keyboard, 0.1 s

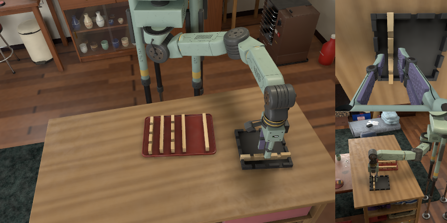R 265 848 613, 1 100 -1, 0 1 100, 28. Base. Camera 906, -6 72 69, 100 8 0

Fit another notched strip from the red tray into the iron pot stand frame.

> a15 r4 w6 e4
